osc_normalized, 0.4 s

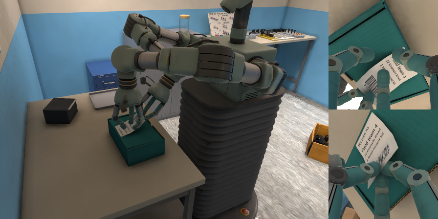R 461 21 122, 64 6 -76, -76 -6 -65, 0, tips 0 -12 145, 6 1 147, -5 0 147. L 533 84 141, 0 1 -100, 100 5 0, 28, tips 0 22 147, 19 -11 147, -19 -11 147. Base. Camera 726 757 602, -38 -78 -50, -91 42 3

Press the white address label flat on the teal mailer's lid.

[-0.017, -0.005, -0.116, 0.000, 0.000, 0.000, 0.95, 0.000, 0.000, 0.000, 0.000, 0.000, 0.000, 0.000, 0.000, 0.000, -0.051, -0.240, -0.251, 0.000, 0.000, 0.000, 0.61, 0.000, 0.000, 0.000, 0.000, 0.000, 0.000, 0.000, 0.000, 0.000, 0.000, 0.000, 0.000]
